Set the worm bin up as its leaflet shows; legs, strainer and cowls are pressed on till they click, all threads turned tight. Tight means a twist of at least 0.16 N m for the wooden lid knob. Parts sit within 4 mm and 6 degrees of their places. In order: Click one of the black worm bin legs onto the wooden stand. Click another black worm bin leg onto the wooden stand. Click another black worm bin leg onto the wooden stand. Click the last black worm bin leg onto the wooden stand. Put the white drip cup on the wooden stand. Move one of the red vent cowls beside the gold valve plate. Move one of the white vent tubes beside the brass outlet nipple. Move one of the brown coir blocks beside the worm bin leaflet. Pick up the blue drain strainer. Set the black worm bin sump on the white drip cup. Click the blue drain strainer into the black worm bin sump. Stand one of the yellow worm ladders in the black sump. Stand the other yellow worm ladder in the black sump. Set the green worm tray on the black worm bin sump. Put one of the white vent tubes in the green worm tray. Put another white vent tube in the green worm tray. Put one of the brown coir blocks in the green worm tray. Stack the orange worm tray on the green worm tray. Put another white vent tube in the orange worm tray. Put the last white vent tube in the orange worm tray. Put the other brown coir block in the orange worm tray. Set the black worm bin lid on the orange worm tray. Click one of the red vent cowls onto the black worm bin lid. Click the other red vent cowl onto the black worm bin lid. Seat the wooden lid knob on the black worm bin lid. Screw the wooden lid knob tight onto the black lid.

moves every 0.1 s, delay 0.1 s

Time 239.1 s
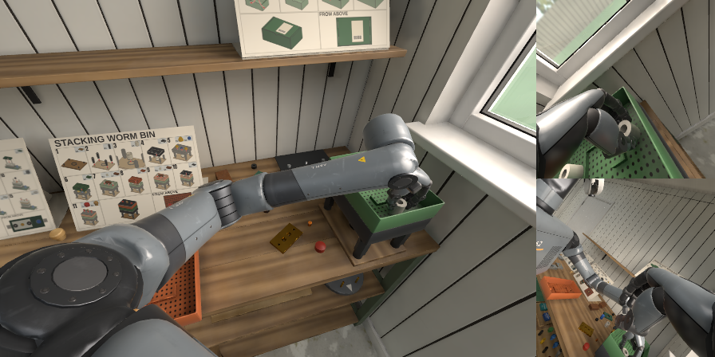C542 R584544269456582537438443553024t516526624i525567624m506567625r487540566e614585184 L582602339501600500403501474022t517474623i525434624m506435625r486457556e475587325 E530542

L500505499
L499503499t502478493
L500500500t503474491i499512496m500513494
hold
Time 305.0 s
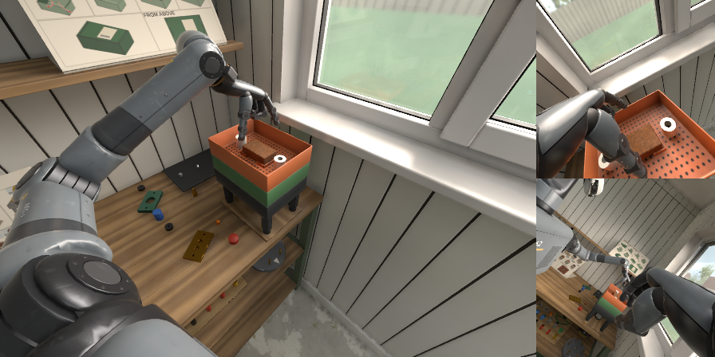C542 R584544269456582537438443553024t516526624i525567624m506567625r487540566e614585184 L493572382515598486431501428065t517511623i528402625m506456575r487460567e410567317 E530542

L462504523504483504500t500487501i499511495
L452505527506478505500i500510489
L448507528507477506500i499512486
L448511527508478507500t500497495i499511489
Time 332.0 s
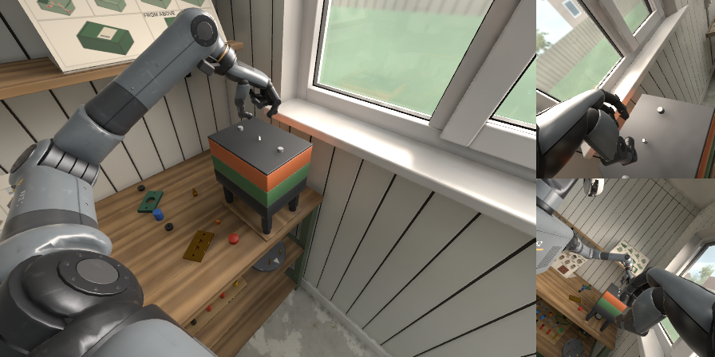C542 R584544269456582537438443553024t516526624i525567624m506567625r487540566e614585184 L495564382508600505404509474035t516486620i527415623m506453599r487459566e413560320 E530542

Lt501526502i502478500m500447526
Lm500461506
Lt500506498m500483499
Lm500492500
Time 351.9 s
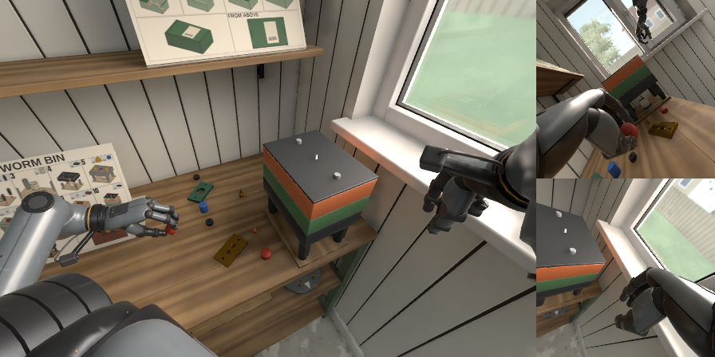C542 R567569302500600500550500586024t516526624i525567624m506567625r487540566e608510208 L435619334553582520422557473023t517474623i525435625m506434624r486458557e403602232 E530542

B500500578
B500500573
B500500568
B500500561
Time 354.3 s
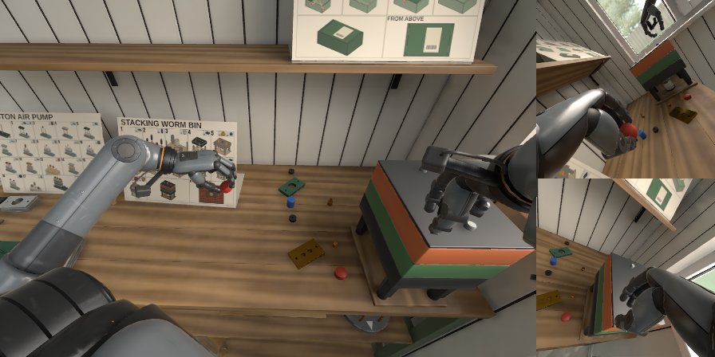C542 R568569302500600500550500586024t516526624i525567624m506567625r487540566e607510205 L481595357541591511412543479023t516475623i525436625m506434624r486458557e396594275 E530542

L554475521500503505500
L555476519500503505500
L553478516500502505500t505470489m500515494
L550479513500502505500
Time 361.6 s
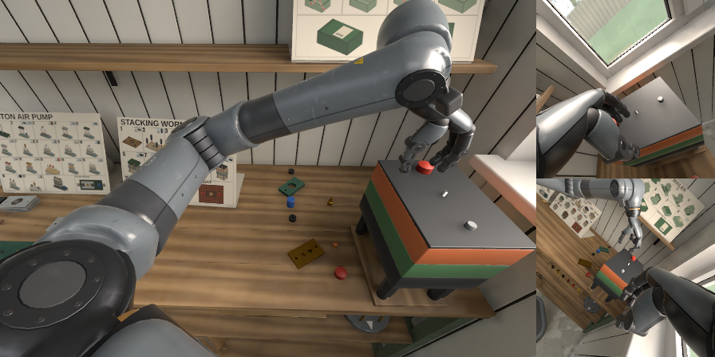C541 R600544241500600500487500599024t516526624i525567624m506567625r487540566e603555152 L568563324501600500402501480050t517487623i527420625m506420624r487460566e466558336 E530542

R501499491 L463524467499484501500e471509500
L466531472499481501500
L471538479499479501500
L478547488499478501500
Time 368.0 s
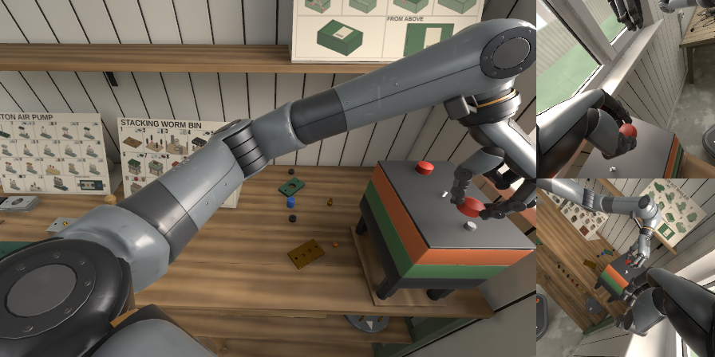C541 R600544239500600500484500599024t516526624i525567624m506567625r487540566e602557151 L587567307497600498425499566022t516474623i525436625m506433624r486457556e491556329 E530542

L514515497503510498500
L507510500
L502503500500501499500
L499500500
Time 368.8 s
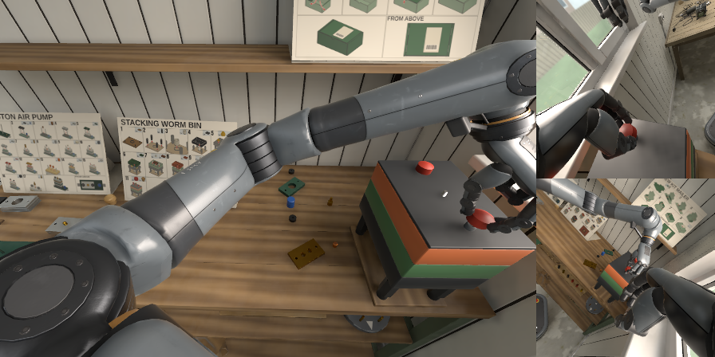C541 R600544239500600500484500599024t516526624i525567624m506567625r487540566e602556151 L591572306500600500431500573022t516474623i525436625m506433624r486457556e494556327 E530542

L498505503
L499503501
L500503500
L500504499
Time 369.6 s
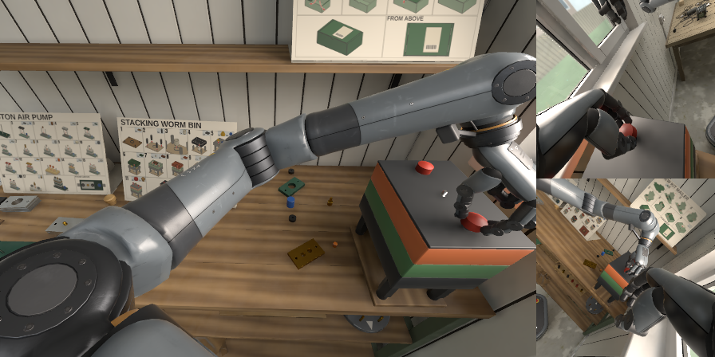C542 R600544239500600500484500599024t516526624i525567624m506567625r487540566e602556151 L590575307500600498431501573022t517474623i525436625m506433624r486457556e493558327 E530542

hold
L500502500
L500505500
L499506500
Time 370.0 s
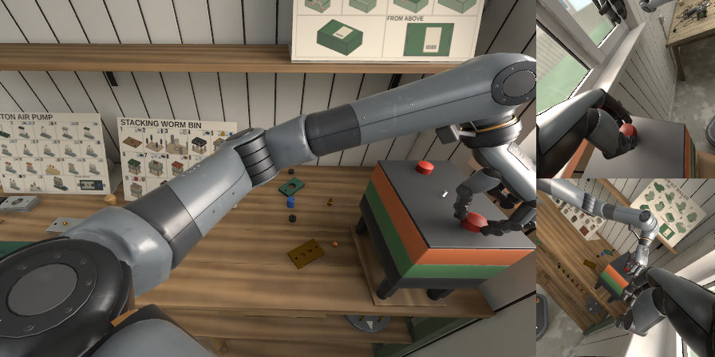C541 R600544239500600500484500599024t516526624i525567624m506567625r487540566e602556151 L590576307500600498431501572022t518474623i525436625m506434624r486457556e493559327 E530542

L499506500
L500506500
L500507500
L500509500499500500500
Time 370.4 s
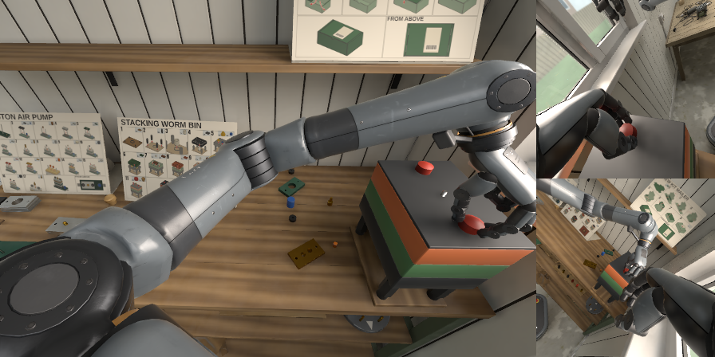C541 R600544239500600500484500599024t516526624i525567624m506567625r487540566e602557152 L591577307501600498431502572022t518474623i525437625m506434624r486457556e493560328 E530542

L500511500
L500513501
L500515501t502470489m500514495
L500517500
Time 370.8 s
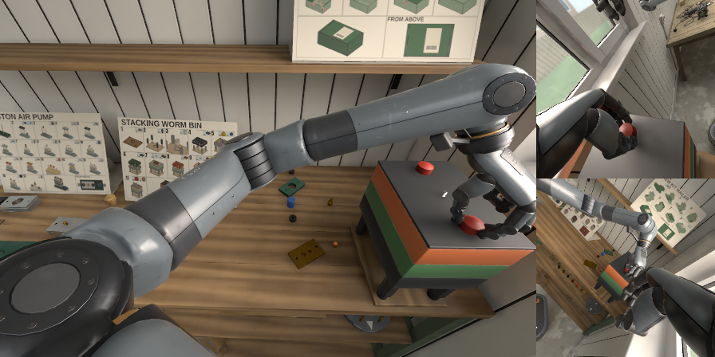C541 R600544239500600500484500599024t516526624i525567624m506567625r487540566e603557152 L591578307502600498431503572021t518474623i525437624m506434624r486457556e493561328 E530542

L501501501500500500500
hold
L501501501499500500500
hold
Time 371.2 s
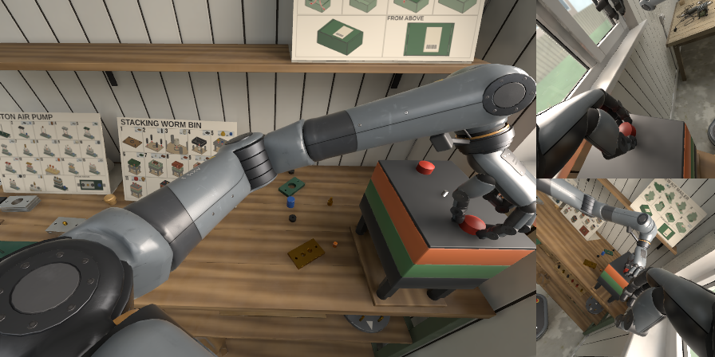C542 R600544239500600500484500599024t516526624i525567624m506567625r487540566e602556151 L590578307501600498431503572021t517473623i525437624m506434624r486457556e492560327 E530542

L500501500
hold
Lt503474492i499513496m500513495
L500501500t501488497i500506498m500506498
L499500500t500501500i500499500m500500501
Lm500499500
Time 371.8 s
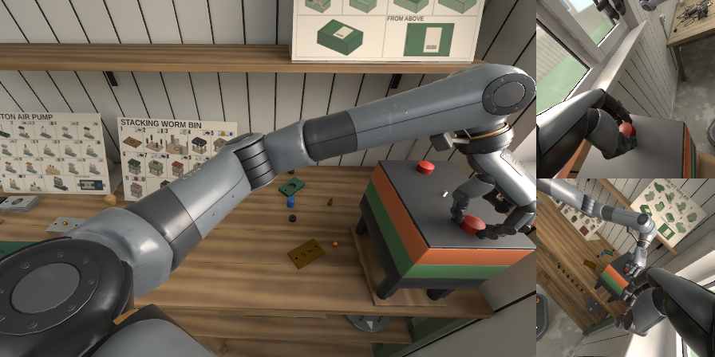C541 R600544239500600500484500599024t516526624i525567624m506567625r487540566e602556151 L590578307501600497431503572023t517474623i525437624m506434624r486457556e493560328 E530542

Lt500501500i500499500m500499500
Lt500501500i500498500m500498499
L500500500t500503500i500496500m500497500
L500489500t500510500i501488500m500490500r500502504
L499474500t500517500i501485500m500486500r500501505
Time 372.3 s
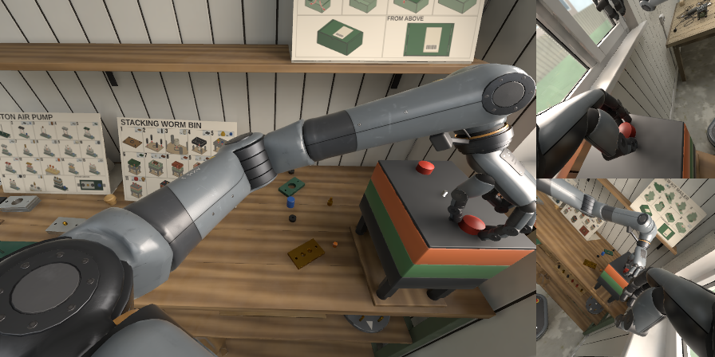C542 R600544239500600500484500599024t516526624i525567624m506567625r487540566e602556151 L590576307501600497431502572034t517479623i526430625m506427625r487458557e493560327 E530542

L489462504500497500500t500511500m500490500r500501505
L474457509500493501500t500504500m500496500r500501506
L457467514500489500500r500501505
L443485519500485500500r500501504
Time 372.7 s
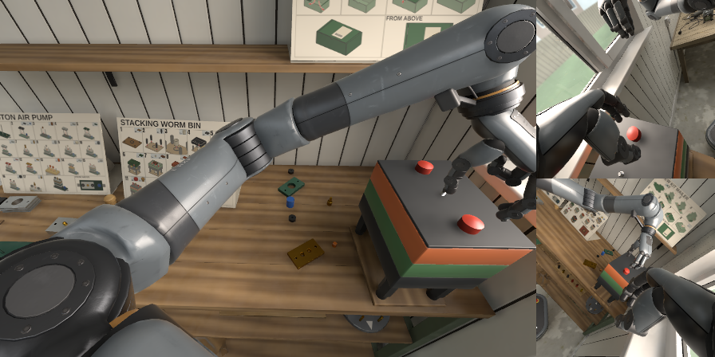C541 R600544239500600500484500599024t516526624i525567624m506567625r487540566e602556152 L580560311501600498424502565054t517489623i527418625m506418625r487460565e485555332 E530542

L436499522500483501500r500500502e434510516
L435503523500482501500
L436505522499482501500
L437507521499483501500
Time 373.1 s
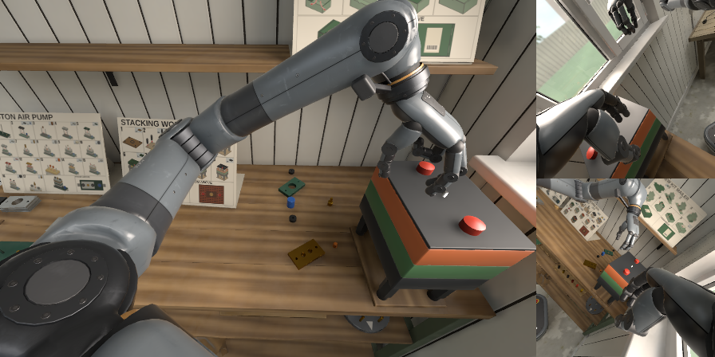C542 R600544239500600500484500599024t516526624i525567624m506567625r487540566e602557151 L553561320502600498410502543054t517489623i527418625m506418625r487460567e456560336 E530542

L437508521500483501500
L437509522500483501500
L438510521499483501500
L441510520499484501500
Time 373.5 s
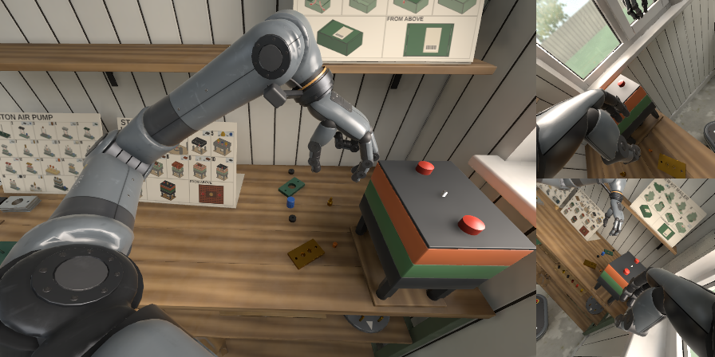C542 R600544239500600500484500599024t516526624i525567624m506567625r487540566e602557151 L526564329502600499402502519054t517489623i527418625m506418625r487460567e426562328 E530542

L446510518499486502500
L452510516500487502500
L456510515500488501500
L456511515500488501500
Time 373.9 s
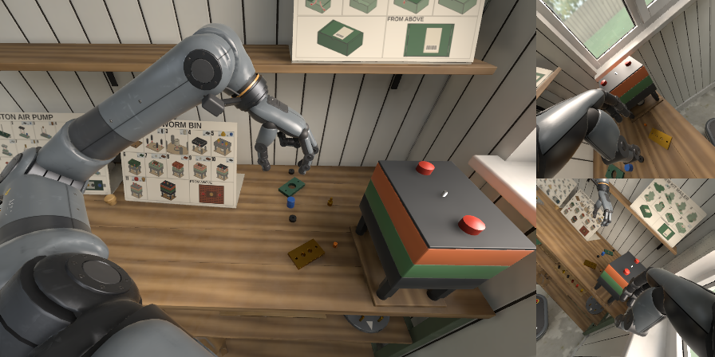C541 R600544239500600500484500599024t516526624i525567624m506567625r487540566e602557151 L505568336502600499400502499054t517489623i527418625m506418625r487460567e405563313 E530542

L452512517500487501500e479526469
L448513518500486501500
L443516520499484501500
L440517521499483501500
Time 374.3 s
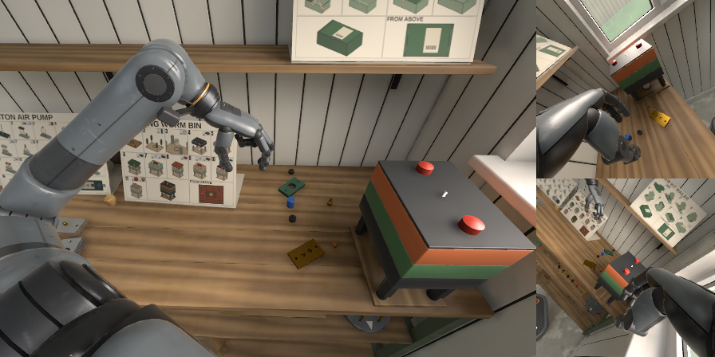C542 R600544239500600500484500599024t516526624i525567624m506567625r487540566e602557151 L483574344502600499402502478054t517489623i527418625m506418625r487460567e397576298 E530542

L439519521500483502500
L438520521500484502500
L438521521500483501500
L438522521500483501500
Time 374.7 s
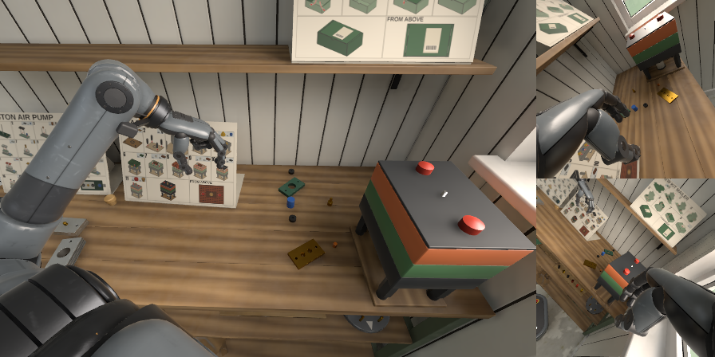C542 R600544239500600500484500599024t516526624i525567624m506567625r487540566e602557151 L457582353502600500411502455054t517489623i527418625m506418625r487460567e394586284 E530542

L439523520500483502500
L439524520500483501500
L439525520500484501500
L439527520500484501500
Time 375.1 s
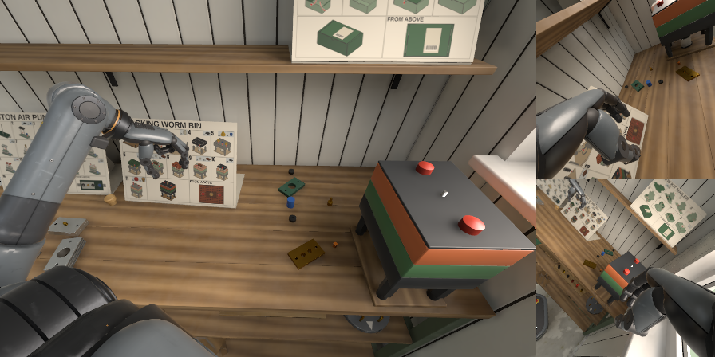C541 R600544239500600500484500599024t516526624i525567624m506567625r487540566e602557151 L431591361501600500424501435054t517489623i527418625m506418625r487460567e394591274 E530542

L440527520500483501500
L440529520500483501500
L441529520500484501500
L441530519500484501500
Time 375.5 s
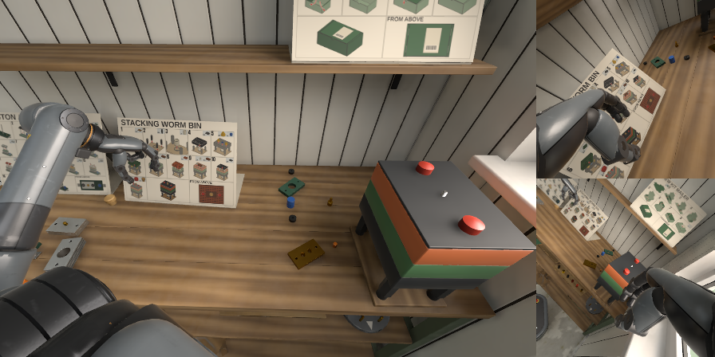C542 R600544239500600500484500599024t516526624i525567624m506567625r487540566e602557151 L406603370501600500442501419054t517489623i527418625m506418625r487460567e394592272 E530542

L441531519500484501500
L442531519500484501500
L443532519500484502500
L443533519500484502500
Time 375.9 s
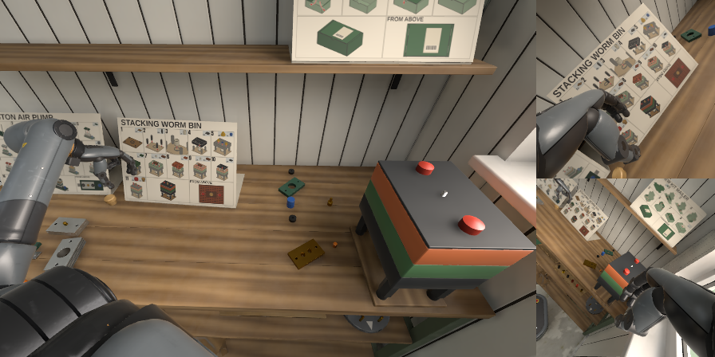C542 R600544239500600500484500599024t516526624i525567624m506567625r487540566e602557151 L378617380501600499465500406054t517489623i527418625m506418625r487460567e395591276 E530542

L448533517501485501500
L455532514501487501500
L465529510500490502500
L475522507500493502500
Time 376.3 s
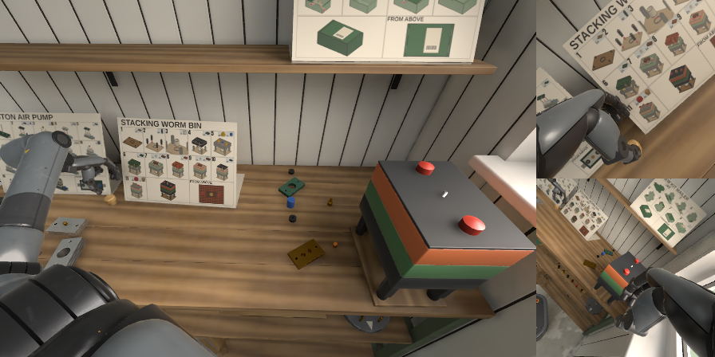C542 R600544239500600500484500599024t516526624i525567624m506567625r487540566e602557151 L362628385501600500481500402054t517489623i527418625m506418625r487460567e396589285 E530542

L486514504
L494507501
L499502500500499501500
L500501499
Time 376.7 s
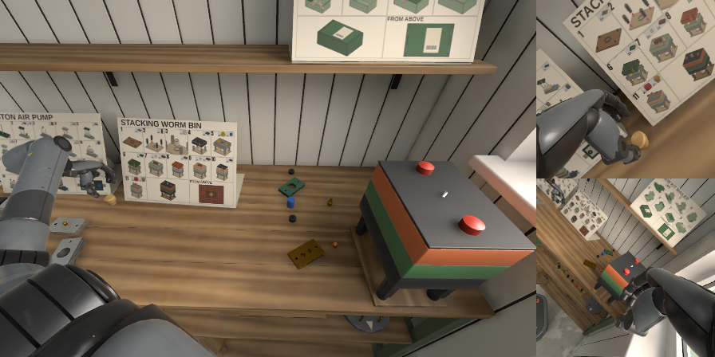C542 R600544239500600500484500599024t516526624i525567624m506567625r487540566e602557151 L358631386499600500484500401054t517489623i527418625m506418625r487460567e397589287 E530542

hold
hold
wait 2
L500501501
hold
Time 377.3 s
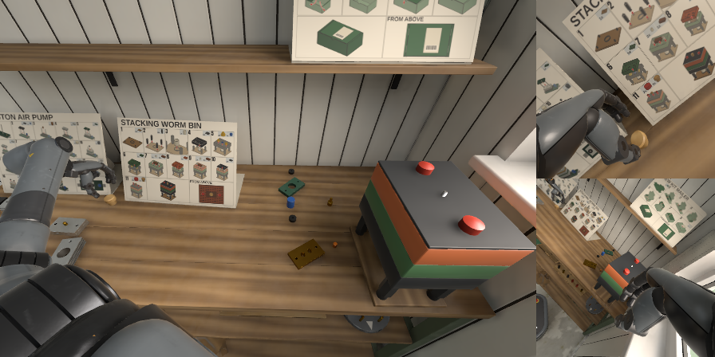C542 R600544239500600500484500599024t516526624i525567624m506567625r487540566e602557151 L358632386499600500484500401054t517489623i527418625m506418625r487460567e397589287 E530542

hold
hold
L499513499501500499500t500495500i500504500m500504500
L498527499t500494500i500505500m500505500
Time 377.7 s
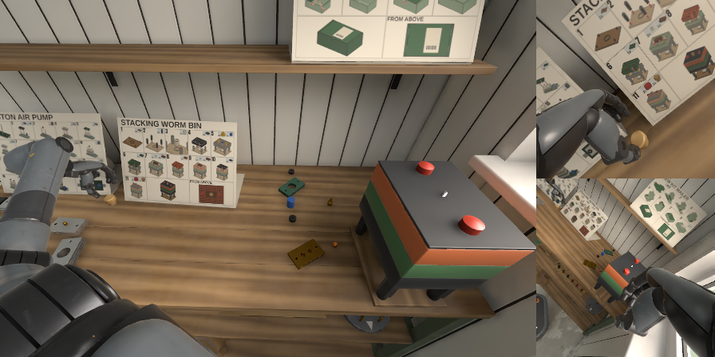C542 R600544239500600500484500599024t516526624i525567624m506567625r487540566e602557151 L358632386499600500484500401054t517489623i527418625m506418625r487460567e397589287 E530542

L498530500i500505500m500505500
L498523501t500496500i500505500m500505500
L499515500t500497500i500505500m500505500
L500509499t500497500i500505500m500505500
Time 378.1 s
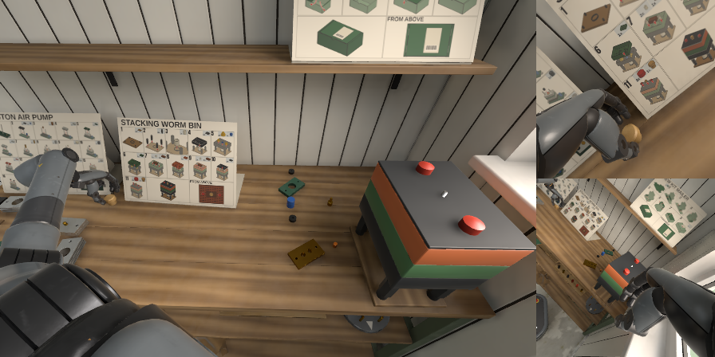C542 R600544239500600500484500599024t516526624i525567624m506567625r487540566e602557151 L357644386500600500484500401041t517482623i526425625m506425625r487460567e400591289 E530542

Lt500497500i500505500m500505500
Lt500496500i500505500m500505500
Lt500496500i500505500m500505500
Lt499500500i500505500m500502500
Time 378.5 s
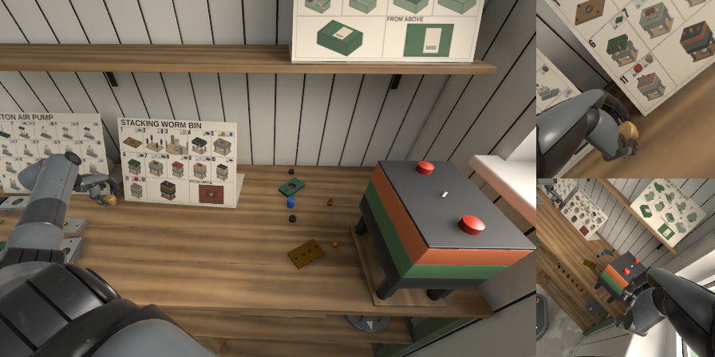C541 R600544239500600500484500599024t516526624i525567624m506567625r487540566e602557151 L357645386500600501484501401032t517479623i525431625m506431625r487460567e400592290 E530542

Li500501500
L500500500t501488498i500504499m500506498r500500499
Lt503475494i499509497m500511496r500500497
Lt504468490i499514496m500515494
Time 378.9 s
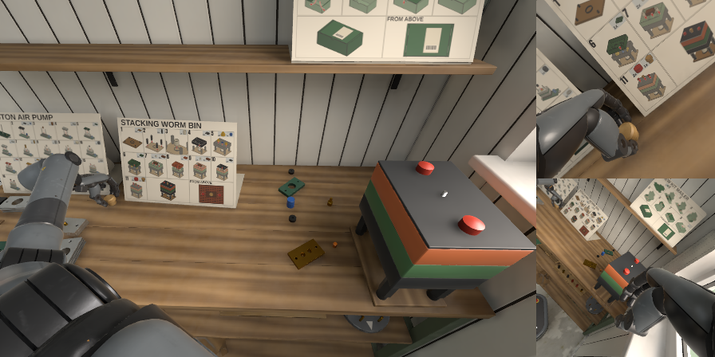C542 R600544239500600500484500599024t516526624i525567624m506567625r487540566e602557151 L357645386500600500484500401028t517477623i525433625m506432625r487460565e400592290 E530542

L500497500t503470490i499514495r500500497
L501484499t503470490i499516495m500517493r500500497
L502467497499499500500r500500497
L504448494498497501500r500500497e485489483
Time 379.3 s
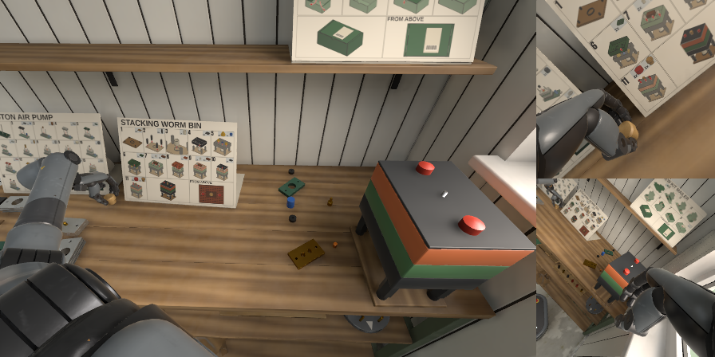C542 R600544239500600500484500599024t516526624i525567624m506567625r487540566e602557151 L357640386500600500484500401027t517476623i525434624m506432625r487460562e398591287 E530542

L510438491497496502500
L524443487496495502500r500499497
L540455485495494501500
L554473486494495499500
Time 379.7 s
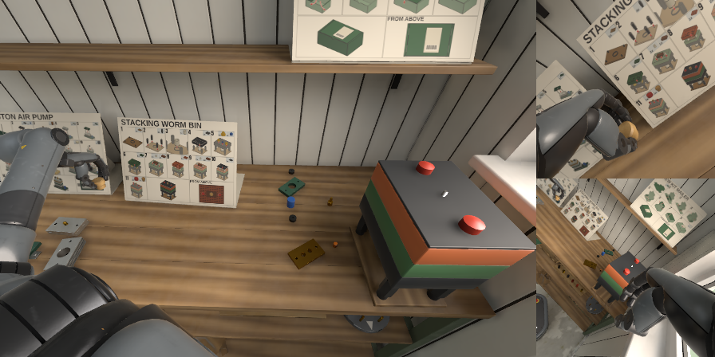C541 R600544239500600500484500599024t516526624i525567624m506567625r487540566e602556151 L365616382497600496491496401027t517477623i525434624m506432625r487459558e393588278 E530542

L564486490494497498500r500499499
L569490493495500496500
L569488496496502494500
L568485497496503493500
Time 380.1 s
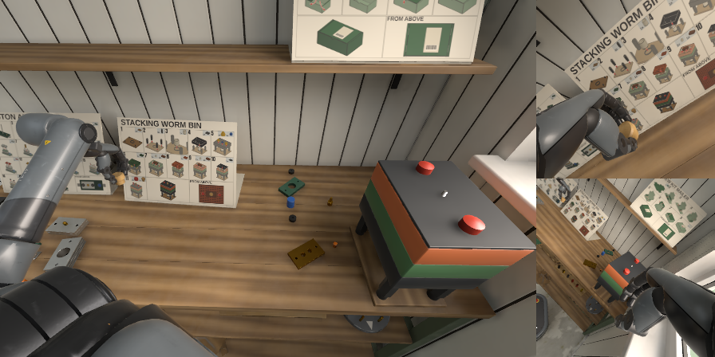C542 R600544239500600500484500599024t516526624i525567624m506567625r487540566e602556151 L392609377500599489494489401027t517477623i525434624m506432625r487458557e394591275 E530542

L568482498496503492500
L567479499496504491500
L566478499496505490500
L566476499495504489500e507494526
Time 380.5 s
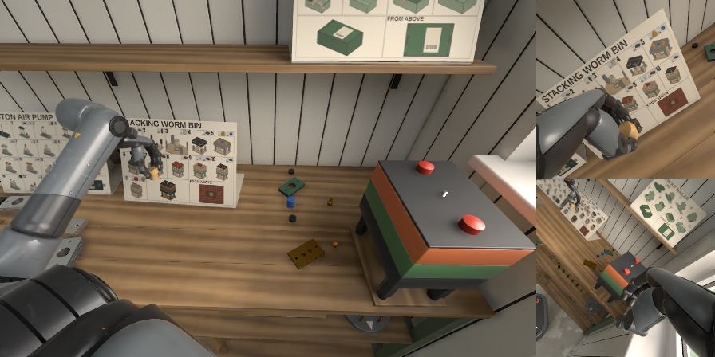C542 R600544239500600500484500599024t516526624i525567624m506567625r487540566e602556151 L421601376511598483487485402027t517477623i525434624m506432625r487458557e397592283 E530542

L565475499494504490500
L565473497493503490500
L564474496492502490500
L565473495491501490500
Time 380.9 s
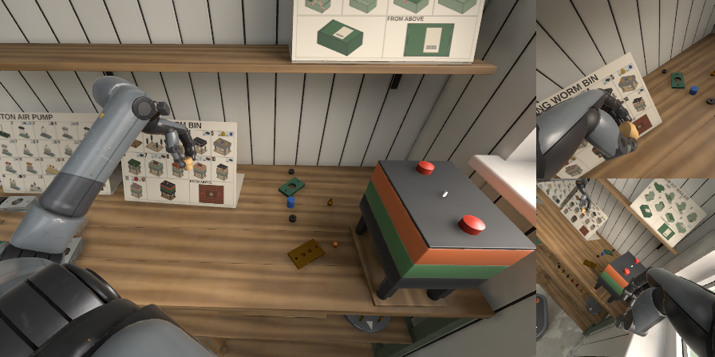C542 R600544239500600500484500599024t516526624i525567624m506567625r487540566e602557151 L450591374524594474480478404027t517477623i525434624m506432625r487458557e401588296 E530542

L564474493491500490500
L563474490491500491500
L563473487492499492500e514481528
L562474484492499492500e511476525
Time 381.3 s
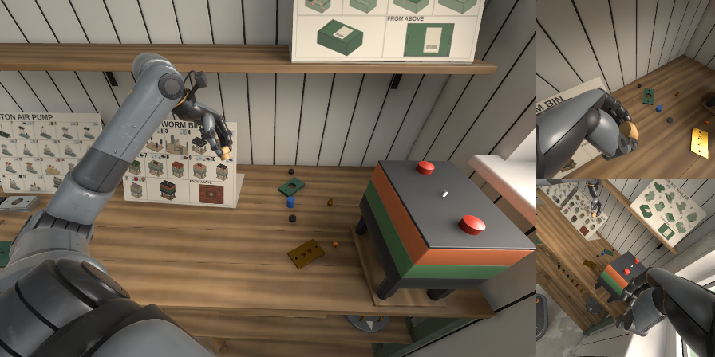C542 R600544239500600500484500599024t516526624i525567624m506567625r487540566e602557151 L478579370535585461476468408027t517477623i525434624m506432625r487458557e408582309 E530542

L562474481492499492500
L562475479493499493500
L562475478494499494500
L561477475495500496500
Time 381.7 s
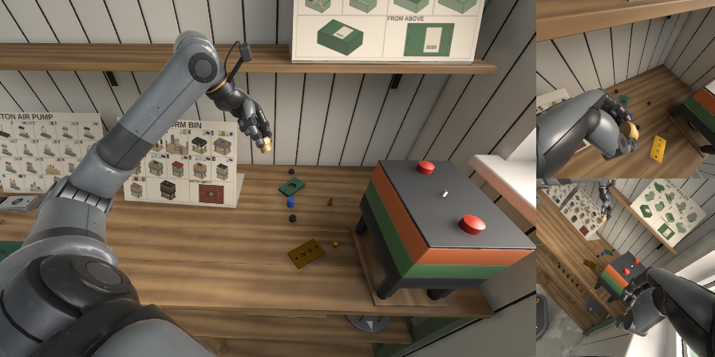C542 R600544239500600500484500599024t516526624i525567624m506567625r487540566e602556151 L505568361543577453475460412027t517477623i525434624m506432625r487458557e418575320 E530542

L562478472496501497500
L562481470497502498500
L563483468497503499500
L563487467498503501500
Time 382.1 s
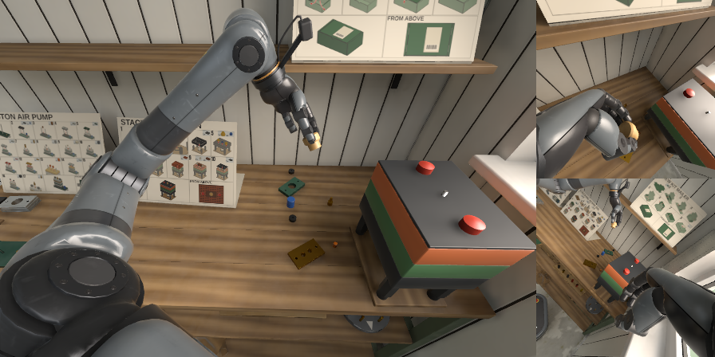C542 R600544239500600500484500599024t516526624i525567624m506567625r487540566e602556151 L531560349544573448472456415027t517477623i525434624m506432625r487458557e436569331 E530542

L564490466499503505500
L565492466501503509500e561469513
L565494467504502513500e565457507
Re500500501 L565496469510500518500e567439498
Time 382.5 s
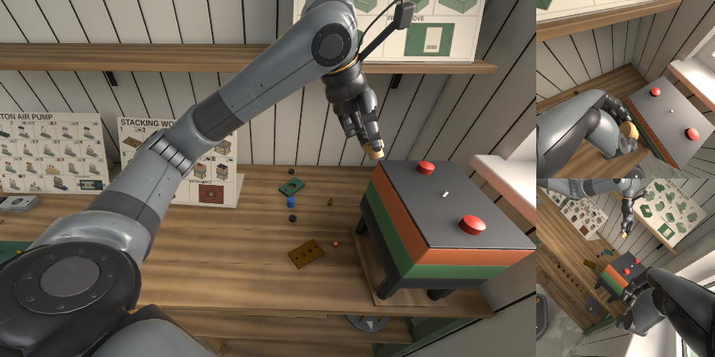C542 R600544239500600500484500599024t516526624i525567624m506567625r487540566e602557151 L557556334534577445473452417027t517477623i525434624m506432625r487458557e463556336 E530542

L564498473516498521500e570425485
L558501483523495520500e568431472
L550506492528494517500e562446463
L536513499529494512500e548469467
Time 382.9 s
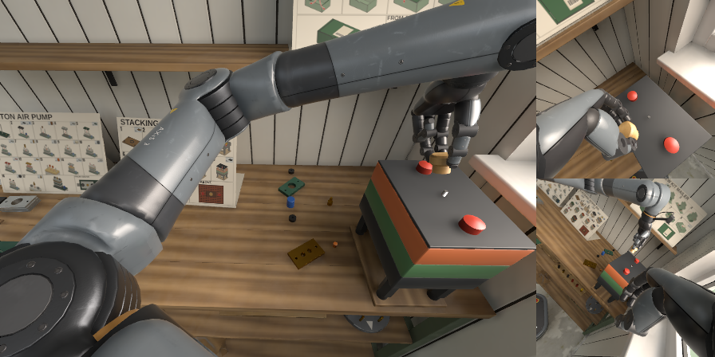C541 R600544239500600500484500599024t516526624i525567624m506567625r487540566e602556151 L582557326509594468489469405027t517477623i525434624m506432625r487458557e491528326 E530542

L522520504525494506500e532491478
L512526505517496502500e518503489
L506526504509498501500
L502516502504499500500
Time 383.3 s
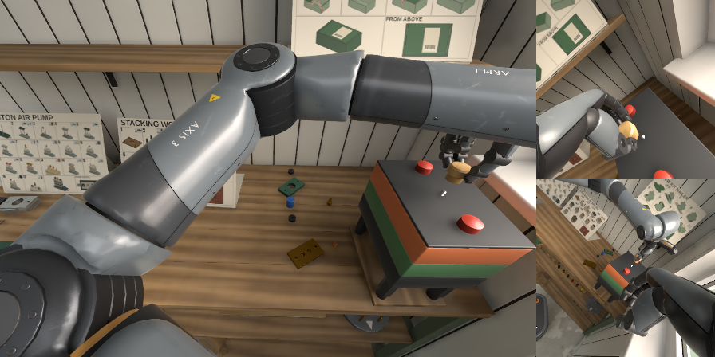C541 R600544239500600500484500599024t516526624i525567624m506567625r487540566e602556151 L591566328501600499498499400027t517477623i525434624m506432625r487458557e501527319 E530542

hold
hold
L500500499
hold
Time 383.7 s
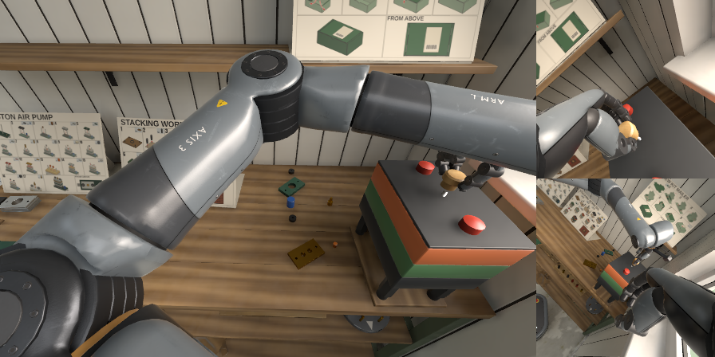C541 R600544239500600500484500599024t516526624i525567624m506567625r487540566e602556151 L592568328501600501498501400027t517477623i525434624m506432625r487458557e501528319 E530542

L500502500499500500500
L500504500
L501506499499500500500
L501506498499500500500t504469490m500516494r500499499
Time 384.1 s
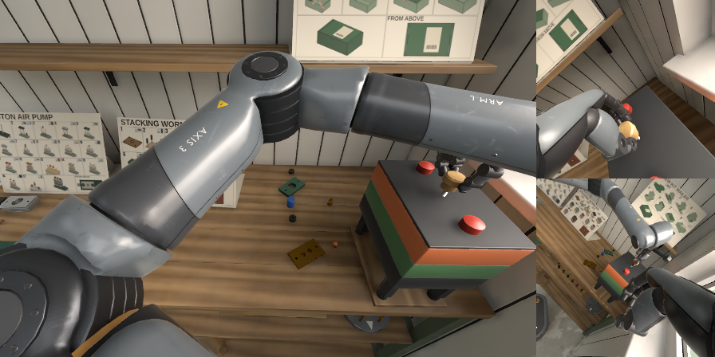C542 R600544239500600500484500599024t516526624i525567624m506567625r487540566e602556151 L592570328501600500498500400027t517477623i525434624m506432625r487458557e501529319 E530542

L500505499499500500500
L500505500
L499506501
L500500500
